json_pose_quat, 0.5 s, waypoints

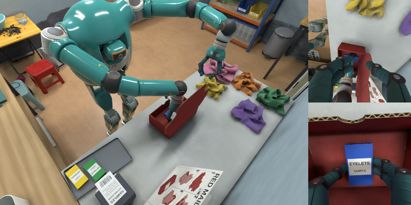R 538 46 799, 0 0 -100, 2 100 0, 54, tips 0 -35 145, 12 36 146, -12 36 146. L 567 241 1008, 4 -34 -94, 99 14 -1, 29, tips 0 23 145, 12 -22 147, -12 -22 147. Base. Camera 823 -435 1633, -41 45 -79, 72 69 2
{"right": {"position": [0.538, 0.046, 0.799], "rotation": [0.002, 0.010, 1.000, 0.000], "gripper": 0.054, "thumb": [0.000, -0.035, 0.145], "index": [0.012, 0.036, 0.146], "middle": [-0.012, 0.036, 0.146]}, "left": {"position": [0.567, 0.241, 1.008], "rotation": [0.131, 0.644, 0.745, -0.117], "gripper": 0.029, "thumb": [0.000, 0.023, 0.145], "index": [0.012, -0.022, 0.147], "middle": [-0.012, -0.022, 0.147]}, "base": [0.000, 0.000, 0.000]}

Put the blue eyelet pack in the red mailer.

{"right": {"position": [0.538, 0.046, 0.798], "rotation": [0.001, 0.010, 1.000, -0.001], "gripper": 0.071, "thumb": [0.000, -0.043, 0.145], "index": [0.012, 0.046, 0.147], "middle": [-0.012, 0.046, 0.147]}, "left": {"gripper": 0.028, "index": [0.012, -0.023, 0.146]}}
